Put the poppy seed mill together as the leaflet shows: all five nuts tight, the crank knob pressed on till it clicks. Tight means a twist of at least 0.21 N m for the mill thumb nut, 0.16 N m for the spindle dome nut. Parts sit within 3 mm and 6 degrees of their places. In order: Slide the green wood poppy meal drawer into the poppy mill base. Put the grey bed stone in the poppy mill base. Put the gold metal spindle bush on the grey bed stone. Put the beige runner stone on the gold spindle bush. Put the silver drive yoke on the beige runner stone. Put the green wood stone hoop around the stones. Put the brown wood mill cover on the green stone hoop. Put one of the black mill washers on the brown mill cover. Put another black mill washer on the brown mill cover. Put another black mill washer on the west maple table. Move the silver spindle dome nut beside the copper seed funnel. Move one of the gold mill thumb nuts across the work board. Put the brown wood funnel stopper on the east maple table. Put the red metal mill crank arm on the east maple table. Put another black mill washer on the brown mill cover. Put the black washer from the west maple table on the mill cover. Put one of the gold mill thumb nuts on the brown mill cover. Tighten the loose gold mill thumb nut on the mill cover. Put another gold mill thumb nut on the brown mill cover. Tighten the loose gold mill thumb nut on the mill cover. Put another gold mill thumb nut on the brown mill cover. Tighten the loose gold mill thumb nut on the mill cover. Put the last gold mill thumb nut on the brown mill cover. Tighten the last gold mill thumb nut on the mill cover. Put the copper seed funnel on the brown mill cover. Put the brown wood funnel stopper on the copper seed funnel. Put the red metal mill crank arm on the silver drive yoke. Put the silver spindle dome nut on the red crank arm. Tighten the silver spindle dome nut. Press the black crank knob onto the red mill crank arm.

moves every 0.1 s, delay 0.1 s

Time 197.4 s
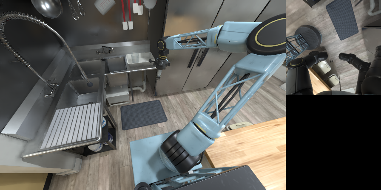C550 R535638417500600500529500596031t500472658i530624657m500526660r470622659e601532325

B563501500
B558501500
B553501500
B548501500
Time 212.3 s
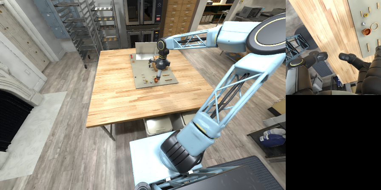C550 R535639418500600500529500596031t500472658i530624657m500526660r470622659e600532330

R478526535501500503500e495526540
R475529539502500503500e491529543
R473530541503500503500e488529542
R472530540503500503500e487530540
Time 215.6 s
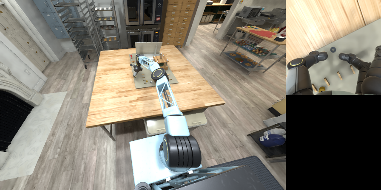C550 R474710511477597512530495595031t500472658i530624657m500526660r470622659e533625397

R500519502
R500513501
hold
Rr500502498
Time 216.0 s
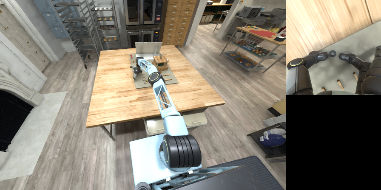C550 R473718512477597512530495595030t500472657i530624657m500526660r470623659e528632397

R500505501t500499502
Rr500503497
hold
Rt500500502m500499500
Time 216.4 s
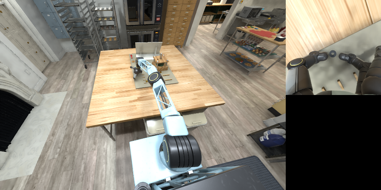C550 R473718513477597512530495595030t500472657i530624657m500526660r470623659e527633397

Rt500504501m500495500r500502498
Rt500507501m500492500
Rt500511501m500489500
Rm500495500
Rt500508501m500495500
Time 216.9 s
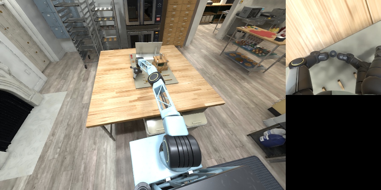C550 R473717512477597512530495595019t500477657i530624657m500519660r470623659e527632397

R501505501t500497500i500499501m500498499r500501499
R502505502t500498499i500494505m500495497r500497502
Ri500493506r500494505
Rt500501500i500492506m500495498r500492506
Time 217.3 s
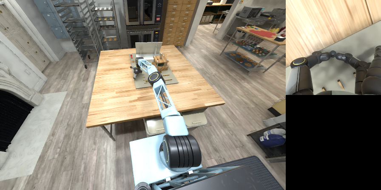C550 R473718512477597512531495595014t500479656i530623658m500516660r470622660e528632397

Ri500492506m500496499r500492506
R501505499i500492506r500493506
R499505498t500503500i500492505r500494505
Ri500492505r500494505
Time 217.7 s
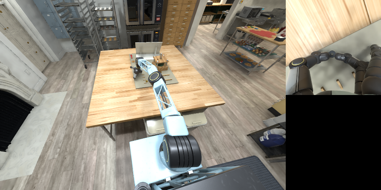C550 R473717513478597514530493595013t500477657i530613666m500514659r470617663e528631397

R499502498498500502500i500492505
R500498498i500493504m500496499
R500495498t500504499i500494503
R499491498
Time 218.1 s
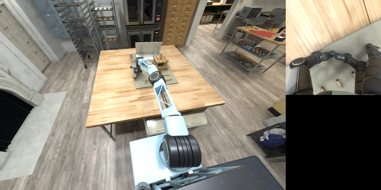C550 R473717513478596514530494595013t500478658i530603672m500514660r470618663e529631397

R499483499
R501473499i500502499r500499501
R507461497t500503499i500505498m500497499r500502499e521474501
R515454494i500507496r500503498
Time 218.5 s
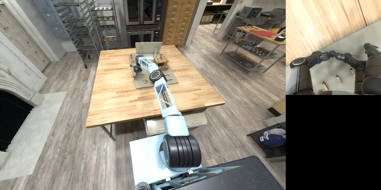C550 R473710512477596513531495595013t500478658i530600673m500514660r470612668e531626397

R528457491i500506497r500503497
R539466487t500502499i500505497m500496498r500503498
R548480483
R552491481t500503499i500499500m500495498r500503498e560476489
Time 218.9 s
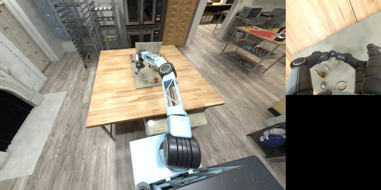C550 R484694509477596513531494595013t500479658i530608669m500515661r470612667e549610396

R553499481i500497502m500494497r500501499e556484488
R553502481i500495503m500493497r500499501e553487486
R554503481t500504498i500495503r500498501e550489484
R554502481m500494497r500497502e547490483
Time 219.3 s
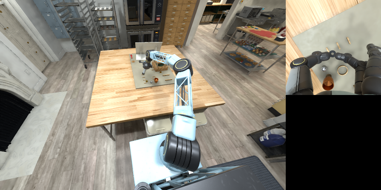C550 R505692500477596513531494595013t500479658i530606670m500514661r470614666e573601391

R553502481i500497501r500497502e544490481
R553503481t500503498m500495497r500496503e541490480
R552502481i500501500r500497502e540493479
R552502480i500504498m500496498r500500499e539495478
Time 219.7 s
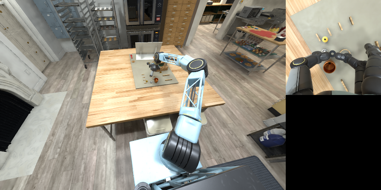C550 R528693492477596513531494595013t500479658i530601673m500514661r470610669e592596383

R552503481i500505497r500503498e537497478
R553503481i500505497r500501499
R553502481
R553502481t500503499i500503498r500500499e533498475
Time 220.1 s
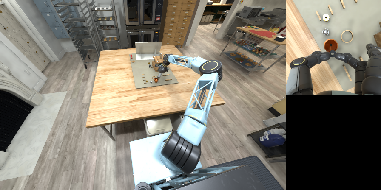C550 R550694484477596513531495595013t500479658i530607670m500514661r470611668e608594373

R553502481i500502499r500500499e532500475
R553503481e530501475
R552503481e528500474
R552503481500500500500e527502475
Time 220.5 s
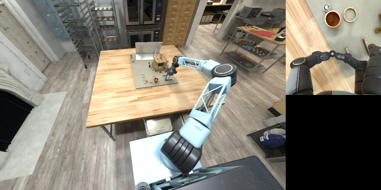C550 R573695476477596513531495595013t500479658i530610668m500514661r470609668e622593362

R552502481e525501475
R552502480e524503475
R552502480e523504475
R553503481
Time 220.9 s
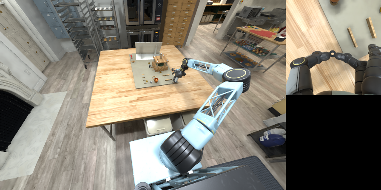C550 R595696468477596513531495595013t500479658i530610668m500514661r470609668e633593351

R553503481
R551503481e518506478
R550505481e517508479
R549509482e516512481
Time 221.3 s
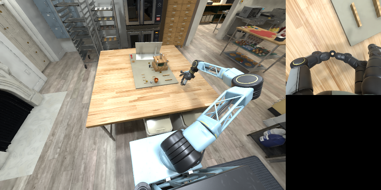C550 R617697460477596513530495595013t500479658i530610668m500514661r470609668e642595341

R543517484
R536524487
R525532490
R516534494
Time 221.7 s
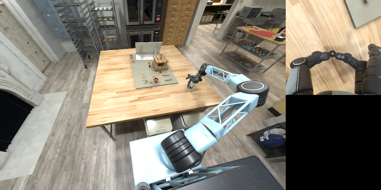C550 R636704453476596513530495595013t500479658i530610668m500514661r470609668e647602335

R507531496e504521501
R502523499
R501513499
R500504500
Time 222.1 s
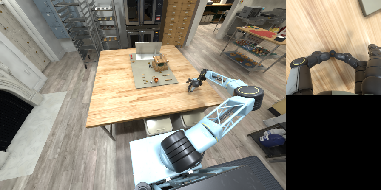C550 R640717451476596512530495595013t500479658i530610668m500514661r470609668e649610335

hold
hold
hold
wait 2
R500504499
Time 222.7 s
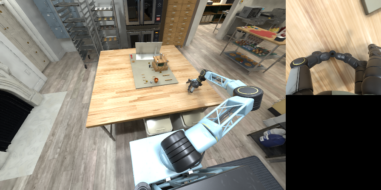C550 R640718452477596513531495595013t500479658i530610668m500514661r470609668e649610335

R500508498
R500509498
R500507499
hold
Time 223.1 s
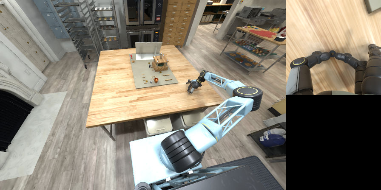C550 R640720451477596513531494595013t500479658i530610668m500514661r470611667e649611335

hold
Rt500503498i500499501m500495497r500498502
Rt500504498i500497502
Ri500496502m500494497r500496503
Ri500496502r500493505
Ri500495502r500492505
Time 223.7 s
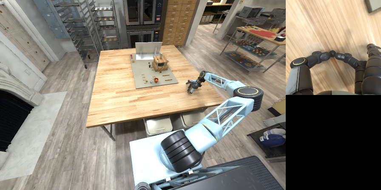C550 R641721451478596514531493595013t500479658i530605671m500514661r470611667e650611334

Ri500495503r500492505
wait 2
R499504499499500501500i500498501r500492505
R499505499501500500500
R499506498502500500500
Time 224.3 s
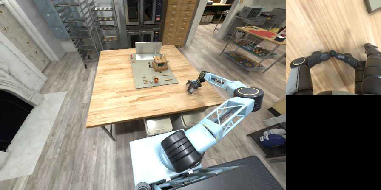C550 R641721451478596515530492595013t500479658i530601674m500514661r470610668e650611334

R499506499502501500500
R499505499
hold
hold
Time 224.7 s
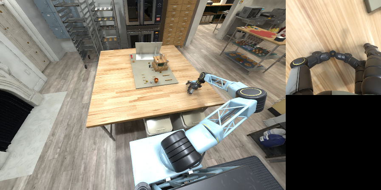C550 R641721451479596519531488594013t500479657i530600674m500515662r470608669e651610332

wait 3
Rt500501500m500496498r500497502
Rt500500499m500499500r500500501
Rt500499500m500501500r500499500
Rr500500499
Rt500498501m500502500r500492504
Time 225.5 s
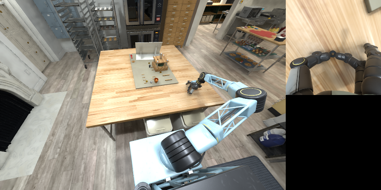C550 R640722451479596519531488594013t500479656i530600674m500515661r470611668e651610332

Rt500497501m500502500r500498500
Rt500493501i500502499m500506500r500500499
Rt500490501i500513492m500509499r500508494
Rt500489502i500516490m500507499r500513489
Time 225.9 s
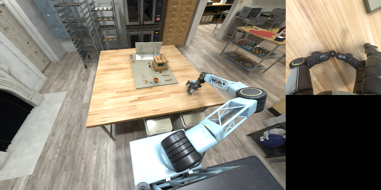C550 R641721451479596520531487594017t500478656i530600674m500518662r470608670e651610332

Rt500490503i500516489r500513489
Rt500491503i500512491r500513489
Rt500492504i500509493r500507495
R499501499t500493505i500506495r500506495
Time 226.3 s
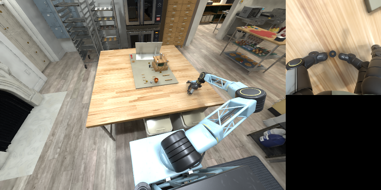C550 R641722451479596518531489594031t500471655i530618662m500525661r470616664e651610332

R499496499r500505496
R499489499499500499500r500504496
R499482500498500498500t500497503
R499474501497499496500t500504499m500499499r500503497e494482505
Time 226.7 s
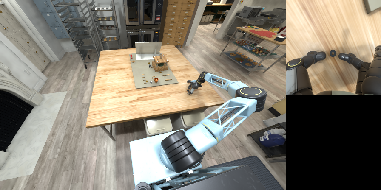C550 R640720451479596517531490594036t500466660i530624657m500525661r470623659e650608332

R499468501495499494500t500507498
R499468501495500494500t500507498
R498475501496500496500t500505499
R499485500497500498500
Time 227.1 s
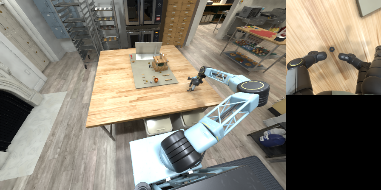C550 R640707451486598512530493595031t500470659i530624657m500524660r470622659e647598335

hold
hold
hold
hold
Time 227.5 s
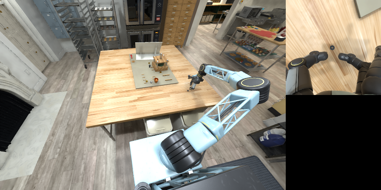C550 R640704451488599509530495595029t500473658i530624657m500524660r470622659e645595336

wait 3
Rt500498502i500499501m500503503r500502498
Rt500486512i500491507m500516513r500494504
Rt500462521i500479515m500540520r500481513
Rt500447516i500471518m500550515r500480513
Rt500453506i500475514m500543505r500479510
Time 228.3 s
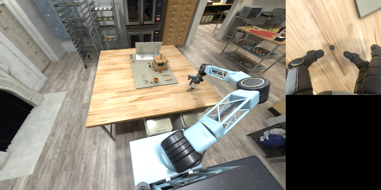C550 R640704451488599509530495595079t500450676i530611668m500552678r470607671e645595336

Rr500489504
Rt500483496m500514498
Ri500498501
Rm500505499
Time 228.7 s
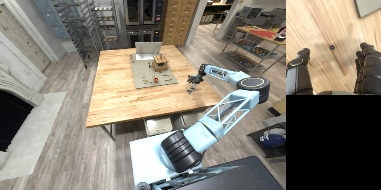C550 R640704451488599509530495595152t500411677i530591678m500588679r470591678e645595336

R498497501500498499500t500502499i500496500m500496499r500496500
R494493502500495499500t500507500i500493500m500492500r500493500
R485491504500489500500t500510500i500491500m500489500r500490500e498501504
R477491507499482500500t500510500i500490500m500490500r500490500e495504509
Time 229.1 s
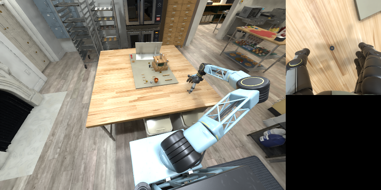C550 R639702452488599509525495597147t500413676i530585678m500583678r470585678e644594337

R470492509499476499500t500509500i500490500m500490500r500490500e491502514
R465494511500473498500t500508500i500490500m500490500r500490500e489503519
R463495511500472498500t500506500i500490500m500489500r500490500e488504519
R463496511499471499500t500506500i500489500m500489500r500489500e486505521
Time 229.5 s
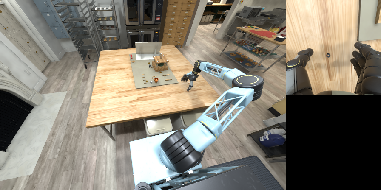C550 R626699455488599504489495599123t500424676i530572678m500570678r470572678e641595342

R463496512500471499500t500507500i500489500m500489500r500489500e486505521
R462497512500472499500t500508500i500489500m500489500r500489500e486506519
R463497510500472498500t500508500i500489500m500489500r500489500e484504521
R463497511500471498500t500509500i500489500m500489500r500489500e483503520
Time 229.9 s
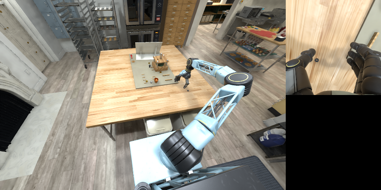C550 R610697460489599498449496586102t500432677i530558678m500556678r470558678e636598350

R462497511501471499500t500510500i500489500m500489500r500489500e484504519
R463497511501471499500t500510500i500489500m500489500r500489500e483504519
R463496511501472499500t500510500i500489500m500488500r500488500e482503519
R462496511501472499500t500510500i500488500m500488500r500488500e481502519
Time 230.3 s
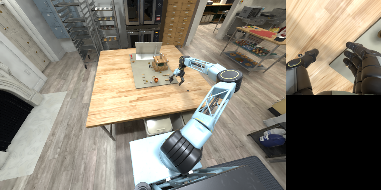C550 R594696465493600495417497556078t500442677i530545678m500543678r470545678e628599358

R463497511501471499500t500509500i500488500m500489500r500488500e481503518
R463497511501471499500t500510499i500494499m500495499r500494499e481504517
R463497511501472499500t500511499i500495499m500496499r500495499e481504516
R463497510502472499500t500512500i500497500m500498500r500497500e481503516
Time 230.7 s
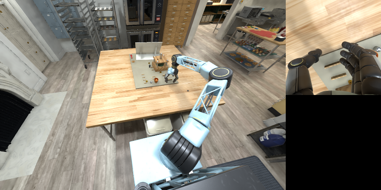C550 R578695469497600494401498517056t500453676i530533678m500532678r470533678e620601366

R463497510502471500500t500512500e482505515
R463497510502471500500t500501500i500499500m500499500r500499500
R463497511501472500500t500503499i500497500m500497500r500497500
R463497511502472500500t500503500i500499500m500500499r500499500
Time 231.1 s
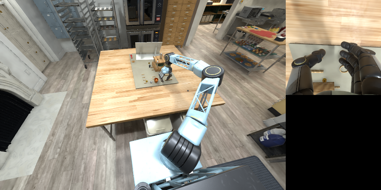C550 R563694474499600495403498474045t500462676i530531678m500530678r470531678e612602373

R464497510502471500500t500502500m500500499e480506514
R465497510502472500500t500505500i500499500m500499500r500499500e481506512
R465499510502473501500t500502500i500501500m500501501r500501500e480506513
R466501510501474501500i500500499m500500501r500500499e480506511
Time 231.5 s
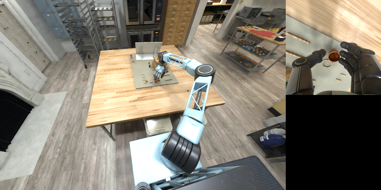C550 R548692478501600498422499437040t500466676i530529678m500529678r470529678e603604379

R468504509501475501500t500501500i500501500m500501500r500501500e480509512
R469506509502476500500e481510511
R473511507502479500500
R478516506501483501500
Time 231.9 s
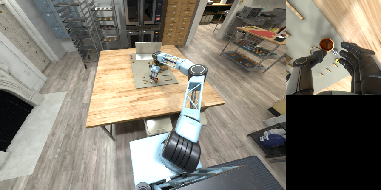C550 R534694482501600499450500413040t500467676i530530678m500530678r470530678e594608384

R486518504501488501500
R493516502501494500500
R497510500
R499505500
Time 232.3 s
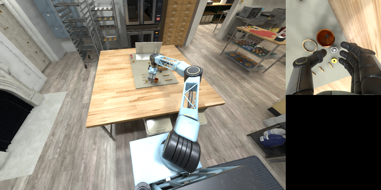C550 R529701484500600500464500407040t500467676i530530678m500530678r470530678e590612387

hold
hold
hold
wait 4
R495509500500496500500
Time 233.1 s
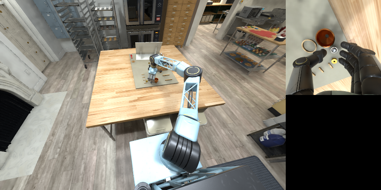C550 R529702484500600500463500407040t500467676i530530678m500530678r470530678e590613387

R491518501500493500500e494514504
R492524501500495500500e495518504
R497523501500498500500
R499518499
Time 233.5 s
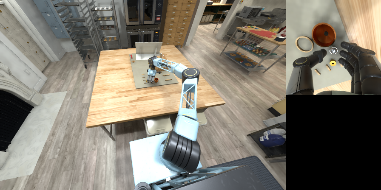C550 R526710484500600500469500405040t500467676i530530678m500530678r470530678e588618388

R499512499
R500506499
hold
R500503500
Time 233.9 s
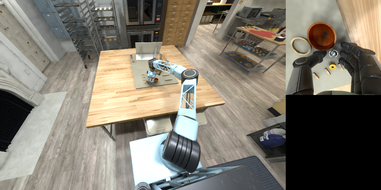C550 R526713484500600500470500405040t500467676i530530678m500530678r470530678e587620389

hold
hold
Rr500501500
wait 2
Rt500503500i500497500m500497500r500497500
Rt500506500i500493500m500493500r500493500
Rt500510500i500490500m500490500r500490500
Rt500510500i500495500m500495500r500495500
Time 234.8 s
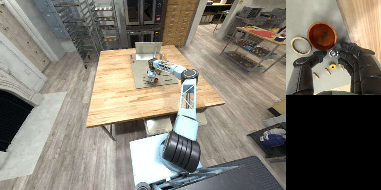C550 R526713484500600500470501405035t500468676i530528678m500526678r470526678e587620389

Rt500506500i500495500m500501500r500495500
Rt500507499i500497500m500502500
Rt500504499i500499500m500499500r500499500
Rt500509497i500498499m500495499r500498499
Rt500513496i500496499m500493499r500496499
